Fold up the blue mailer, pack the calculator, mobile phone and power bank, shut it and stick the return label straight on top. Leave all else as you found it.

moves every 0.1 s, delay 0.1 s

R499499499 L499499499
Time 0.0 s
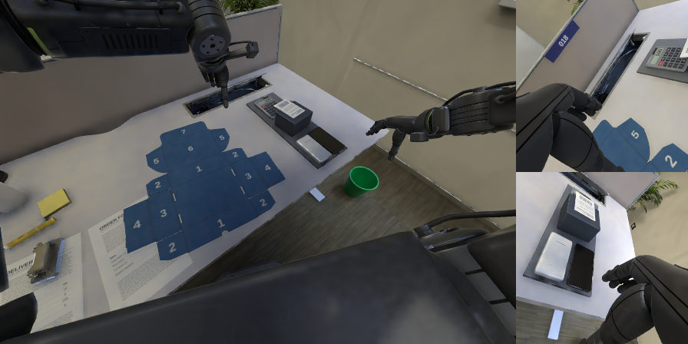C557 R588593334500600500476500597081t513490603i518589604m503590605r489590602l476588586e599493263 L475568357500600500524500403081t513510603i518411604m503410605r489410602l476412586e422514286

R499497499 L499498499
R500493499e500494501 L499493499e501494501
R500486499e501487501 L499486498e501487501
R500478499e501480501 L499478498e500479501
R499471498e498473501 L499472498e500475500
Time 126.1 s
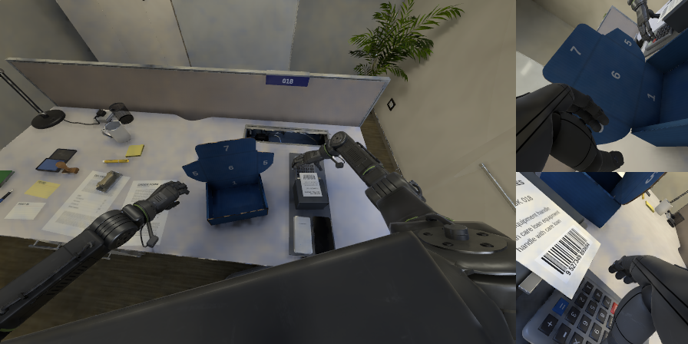C557 R556668363500600500400500506081t513475595i518603596m503603597r489604593l475600576e584599295 L432633309506588546444541428033t513484605i517438605m504438605r490437602l477436591e381586208

L475482477502480485500
L474482477502480485500
L475483478501481486500
L481488483501486490500
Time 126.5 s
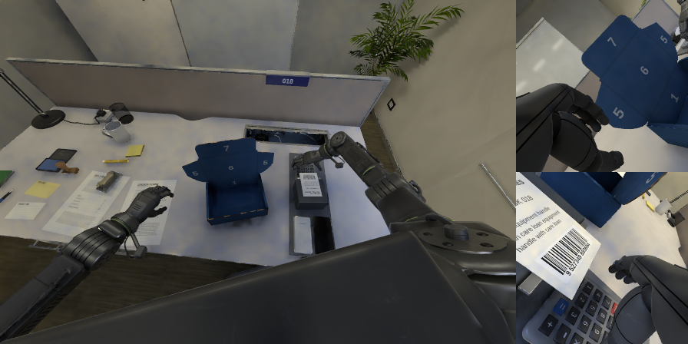C557 R556668363500600500400500506081t513475595i518603596m503603597r489604593l475600576e584599295 L424627303512586550469551420033t513484605i517438605m504438605r490437602l477436591e386586192

hold
hold
hold
hold
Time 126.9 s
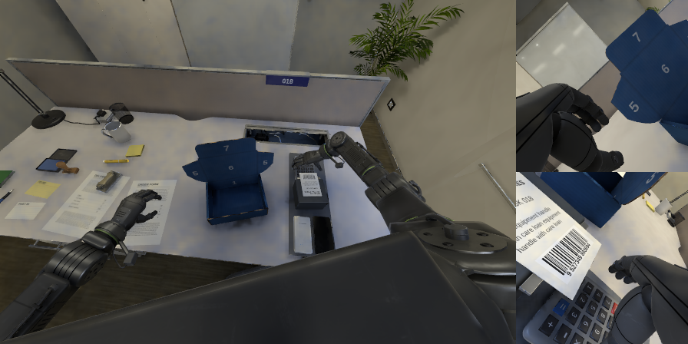C557 R556668363500600500400500506081t513475595i518603596m503603597r489604593l475600576e584599295 L420625300512585551480553418033t513484605i517438605m504438605r490437602l477436591e388586188

hold
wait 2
R500498499 L500499498
hold
hold
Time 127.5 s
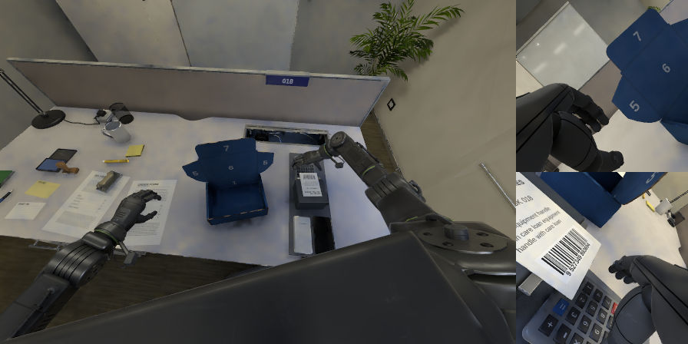C557 R556668363500600500400500506081t513475595i518603596m503603597r489604593l475600576e584599295 L420625299512585552480553418033t513484605i517438605m504438605r490437602l477436591e389586188

hold
R501502504
R502505508
R501508508 L500500499
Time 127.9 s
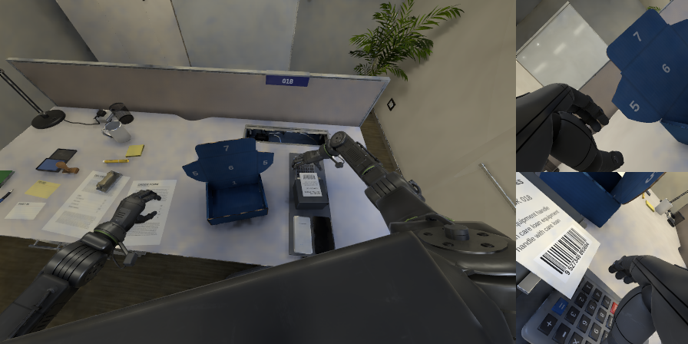C557 R557668364500600500400500507081t513475595i518603596m503603597r489604593l475600576e583598297 L420625299512585552480553418033t513484605i517438605m504438605r490437602l477436591e389586188

R500510504
R500512501
R500513499
R500511499
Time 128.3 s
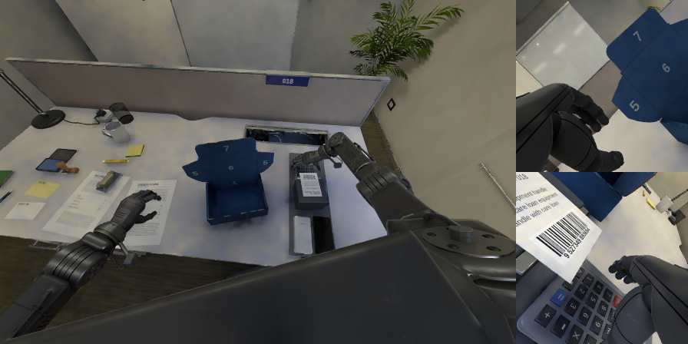C557 R557672365500600500400500506081t513475595i518603596m503603597r489604593l475600576e578598300 L420625299512585552480553418033t513484605i517438605m504438605r490437602l477436591e389586187

R500509499
R500508499
R501506499
hold
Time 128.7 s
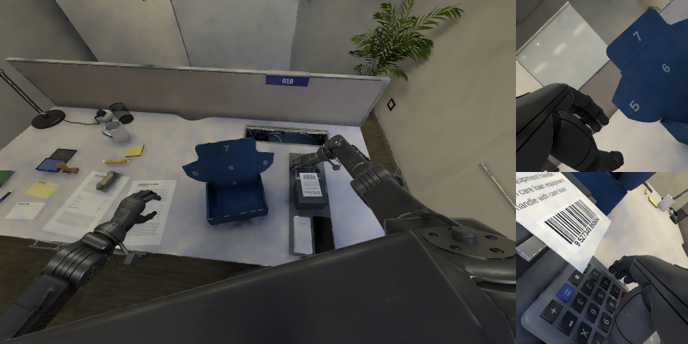C557 R557675365500600500400500507081t513475595i518603596m503603597r489604593l475600576e575598302 L420625299512585552480553418033t513484605i517438605m504438605r490437602l477436591e389586187

R500501500
hold
R500500499
hold
